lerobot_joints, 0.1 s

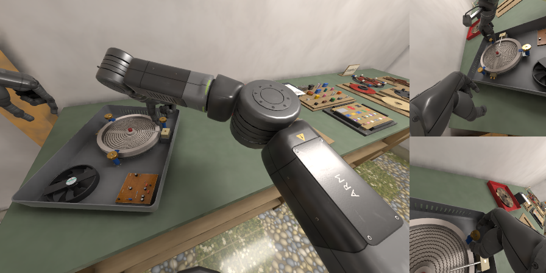R joints 120 -7 -93 56 66 -101 99, 658 40 70, 0 0 -100, 75 -66 0, 20, tips 14 22 124, 15 71 125, 6 43 66, -10 42 58, -22 40 53. L joints 124 53 -90 59 120 -82 -49, 639 365 132, 0 0 -100, -54 84 0, 21, tips 15 -21 125, 15 -72 126, 6 -43 74, -10 -40 66, -22 -39 60. Torso joints 103. Base. Head -12 28. Camera 238 -16 387, 69 -18 -70, -19 -98 6
{"right_j1.pos": 119.8, "right_j2.pos": -7.0, "right_j3.pos": -93.2, "right_j4.pos": 55.5, "right_j5.pos": 66.3, "right_j6.pos": -100.8, "right_j7.pos": 99.3, "right_grip.pos": 21, "right_thumb_x.pos": 14.1, "right_thumb_y.pos": 22.4, "right_thumb_z.pos": 124.1, "right_index_x.pos": 15.3, "right_index_y.pos": 71.4, "right_index_z.pos": 125.1, "right_middle_x.pos": 6.5, "right_middle_y.pos": 42.9, "right_middle_z.pos": 66.4, "right_ring_x.pos": -10.2, "right_ring_y.pos": 41.6, "right_ring_z.pos": 58.2, "right_little_x.pos": -22.0, "right_little_y.pos": 40.5, "right_little_z.pos": 52.5, "left_j1.pos": 124.2, "left_j2.pos": 52.5, "left_j3.pos": -89.6, "left_j4.pos": 58.7, "left_j5.pos": 119.6, "left_j6.pos": -82.3, "left_j7.pos": -48.8, "left_grip.pos": 22, "left_thumb_x.pos": 15.1, "left_thumb_y.pos": -21.5, "left_thumb_z.pos": 124.6, "left_index_x.pos": 15.0, "left_index_y.pos": -72.0, "left_index_z.pos": 125.6, "left_middle_x.pos": 5.8, "left_middle_y.pos": -43.2, "left_middle_z.pos": 74.1, "left_ring_x.pos": -10.1, "left_ring_y.pos": -40.0, "left_ring_z.pos": 66.2, "left_little_x.pos": -21.7, "left_little_y.pos": -38.8, "left_little_z.pos": 59.6, "t1.pos": 103.2, "forward.pos": 0.0, "left.pos": 0.0, "turn_left.pos": 0.0, "pan.pos": -11.5, "tilt.pos": 27.6}

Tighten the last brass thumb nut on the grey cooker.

{"right_j1.pos": 120.1, "right_j2.pos": -7.0, "right_j3.pos": -93.0, "right_j4.pos": 55.6, "right_j5.pos": 66.4, "right_j6.pos": -101.1, "right_j7.pos": 99.3, "right_grip.pos": 21, "right_thumb_x.pos": 15.0, "right_thumb_y.pos": 21.4, "right_thumb_z.pos": 124.1, "right_index_x.pos": 15.3, "right_index_y.pos": 71.5, "right_index_z.pos": 125.7, "right_middle_x.pos": 6.5, "right_middle_y.pos": 42.4, "right_middle_z.pos": 72.1, "right_ring_x.pos": -10.2, "right_ring_y.pos": 40.6, "right_ring_z.pos": 65.2, "right_little_x.pos": -21.0, "right_little_y.pos": 39.5, "right_little_z.pos": 58.6, "left_j1.pos": 124.2, "left_j2.pos": 52.5, "left_j3.pos": -89.6, "left_j4.pos": 58.7, "left_j5.pos": 119.6, "left_j6.pos": -82.3, "left_j7.pos": -48.7, "left_grip.pos": 22, "left_thumb_x.pos": 14.8, "left_thumb_y.pos": -21.2, "left_thumb_z.pos": 124.7, "left_index_x.pos": 14.8, "left_index_y.pos": -71.8, "left_index_z.pos": 125.6, "left_middle_x.pos": 5.7, "left_middle_y.pos": -43.3, "left_middle_z.pos": 74.3, "left_ring_x.pos": -10.2, "left_ring_y.pos": -40.0, "left_ring_z.pos": 65.6, "left_little_x.pos": -21.4, "left_little_y.pos": -38.8, "left_little_z.pos": 59.7, "t1.pos": 103.2, "forward.pos": 0.0, "left.pos": -0.1, "turn_left.pos": 0.0, "pan.pos": -11.5, "tilt.pos": 27.5}
